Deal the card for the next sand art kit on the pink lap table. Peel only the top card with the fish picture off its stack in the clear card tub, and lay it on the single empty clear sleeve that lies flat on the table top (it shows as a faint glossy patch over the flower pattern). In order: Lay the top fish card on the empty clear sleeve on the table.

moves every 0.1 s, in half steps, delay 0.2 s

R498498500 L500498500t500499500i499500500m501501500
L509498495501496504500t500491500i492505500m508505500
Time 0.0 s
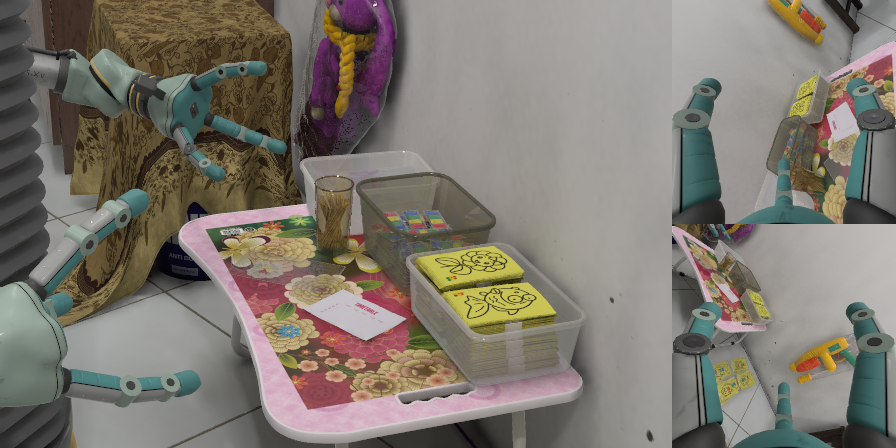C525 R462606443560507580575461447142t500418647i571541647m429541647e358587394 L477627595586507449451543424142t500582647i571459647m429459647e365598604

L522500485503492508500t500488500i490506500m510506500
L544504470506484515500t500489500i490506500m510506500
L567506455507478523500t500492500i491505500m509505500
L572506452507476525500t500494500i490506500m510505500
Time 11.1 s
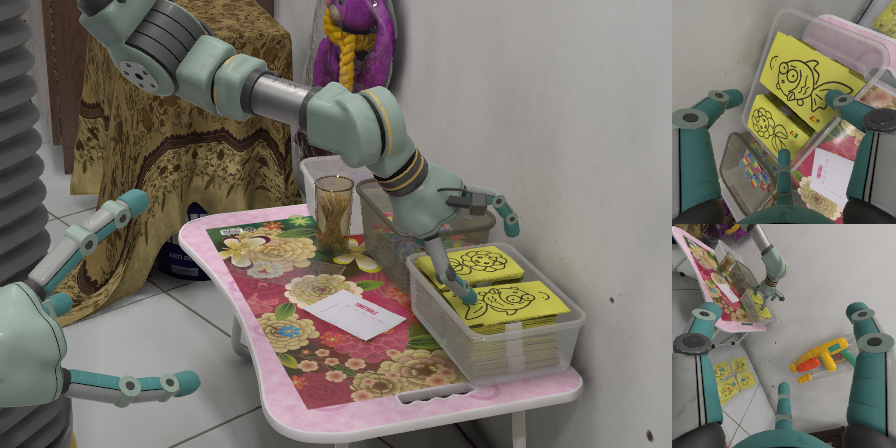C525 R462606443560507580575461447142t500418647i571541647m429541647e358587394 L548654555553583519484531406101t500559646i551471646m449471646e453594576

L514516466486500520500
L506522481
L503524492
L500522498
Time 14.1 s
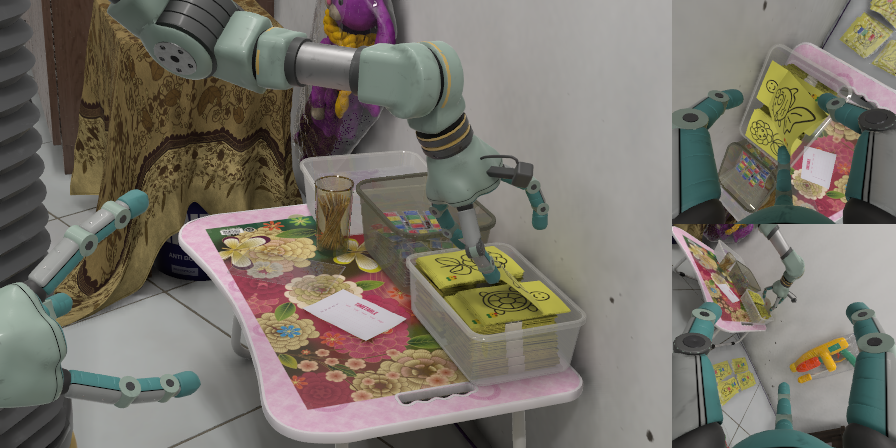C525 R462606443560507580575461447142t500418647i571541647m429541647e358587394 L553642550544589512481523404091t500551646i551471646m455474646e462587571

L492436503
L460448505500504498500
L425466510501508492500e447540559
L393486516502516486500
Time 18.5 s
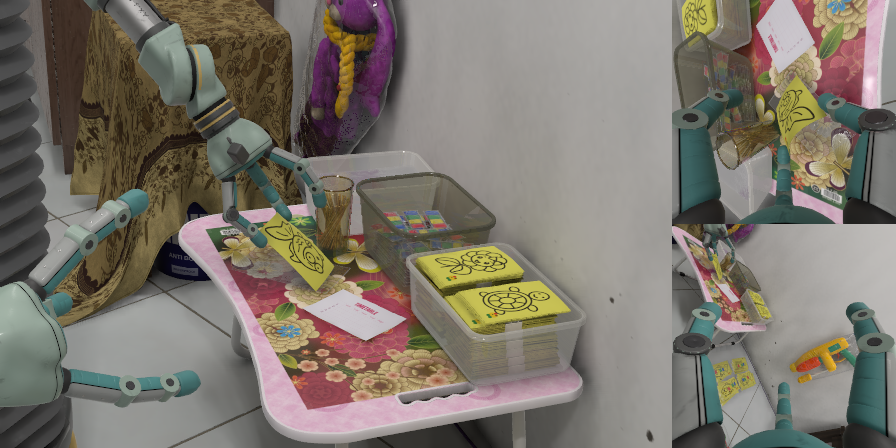C525 R462606443560507580575461447142t500418647i571541647m429541647e358587394 L487666605561577479435532431091t500551646i551471646m455474646e404572636

L481538507497500490500
L487532506497500492500
L490528503497500494500
L492522503
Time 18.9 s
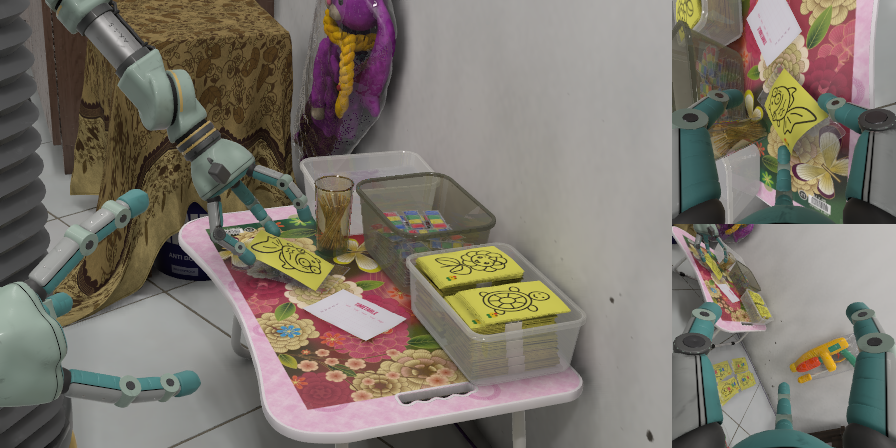C525 R462606443560507580575461447142t500418647i571541647m429541647e358587394 L484672606564573477436534431091t500551646i551471646m455474646e399578633

L494516501
L496508501500500498500
hold
L498500500
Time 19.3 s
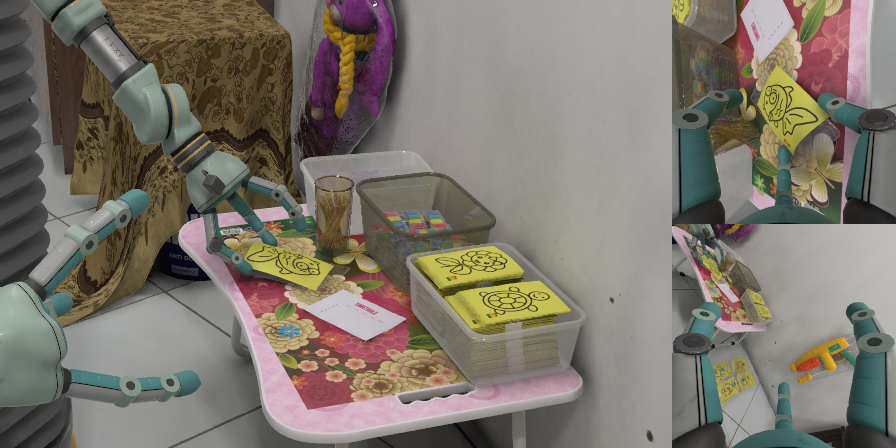C525 R462606443560507580575461447142t500418647i571541647m429541647e358587394 L483675606565572477437535431091t500551646i551471646m455474646e399580631

hold
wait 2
Lt500509500m493496500
L500496500t500511500m492495500
L500494500t500511500m491495500
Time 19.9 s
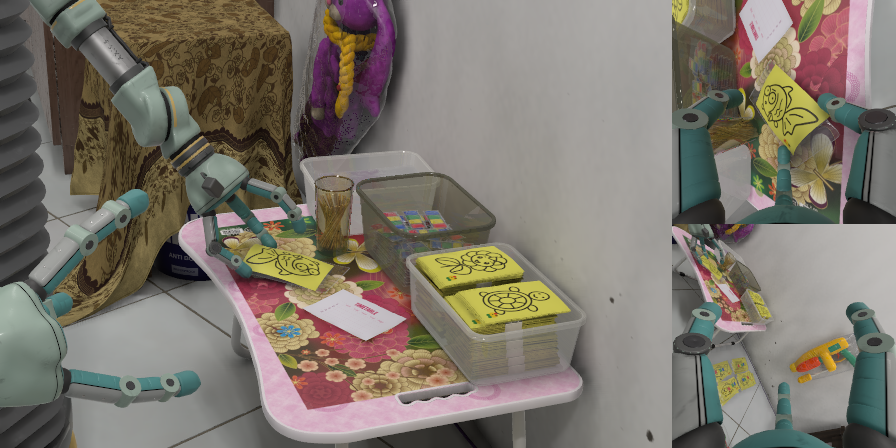C525 R462606443560507580575461447142t500418647i571541647m429541647e358587394 L483676606566572477437535431091t500551646i551471646m455474646e399581631

L498492500t500503500m497498500
L496484501t500499500m501500500
L494476503t500497500m502501500
L492460503
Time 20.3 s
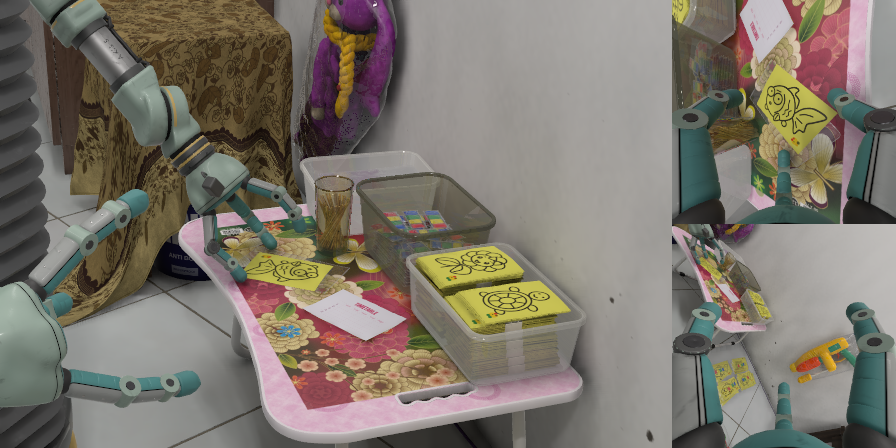C525 R462606443560507580575461447142t500418647i571541647m429541647e358587394 L483675606566572477437535431105t500562646i551471646m447469646e398580631

L488444504
L483428506
L479416507
L479416507
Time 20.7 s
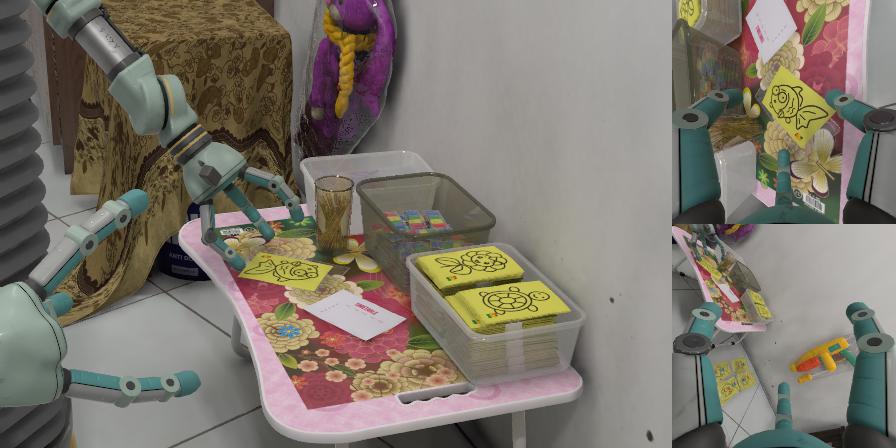C525 R462606443560507580575461447142t500418647i571541647m429541647e358587394 L482669607566572477437535431102t500559646i551471646m449470646e395575635

L479422507
L481432507
L485442506
L486452504
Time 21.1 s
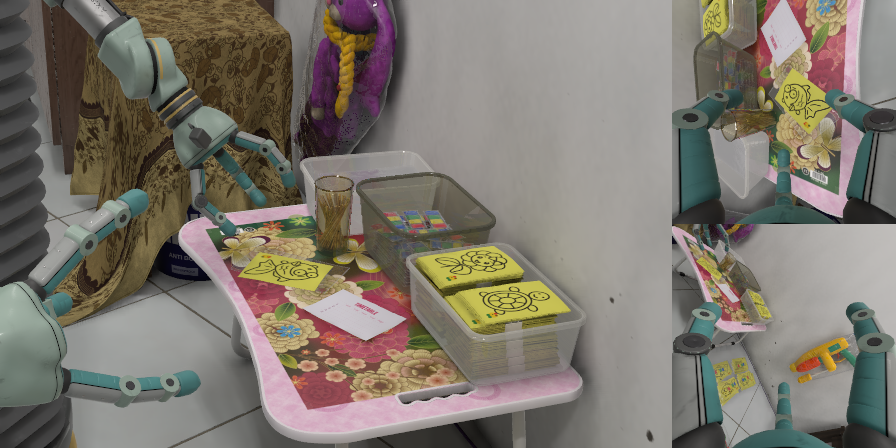C525 R462606443560507580575461447142t500418647i571541647m429541647e358587394 L478655609566572477437535431102t500559646i551471646m449470646e389566640

L490464501
L492476501
hold
hold
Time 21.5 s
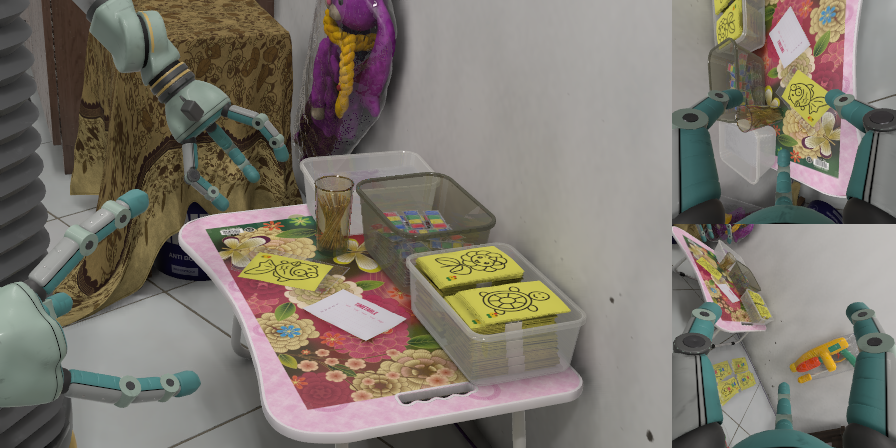C525 R462606443560507580575461447142t500418647i571541647m429541647e358587394 L476648609566572477437535431102t500559646i551471646m449470646e387561641

hold
L500498500
hold
hold
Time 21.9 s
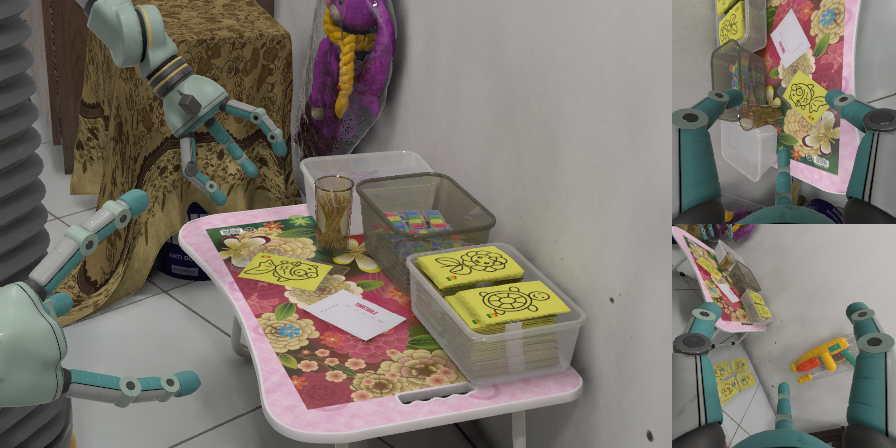C525 R462606443560507580575461447142t500418647i571541647m429541647e358587394 L476648609566572477437535431102t500559646i551471646m449470646e386561642

hold
hold
hold
hold
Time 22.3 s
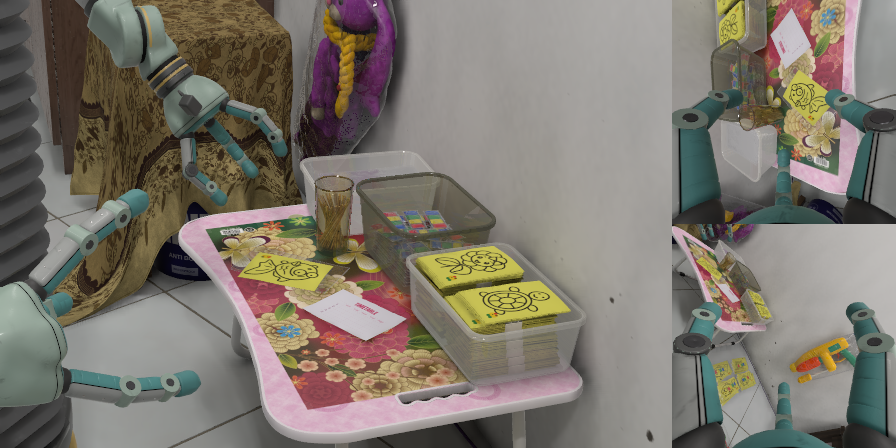C525 R462606443560507580575461447142t500418647i571541647m429541647e358587394 L476648609566572477437535431102t500559646i551471646m449470646e386561642

hold
hold
hold
hold
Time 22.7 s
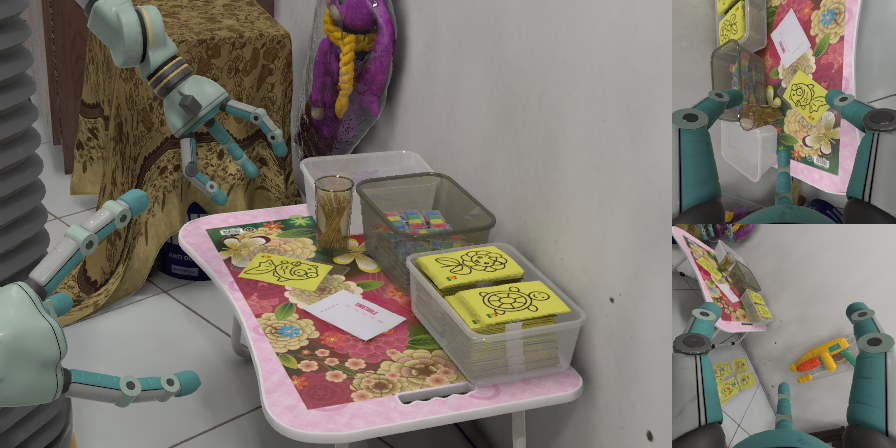C525 R462606443560507580575461447142t500418647i571541647m429541647e358587394 L476648609566572477437535431102t500559646i551471646m449470646e386561642

done
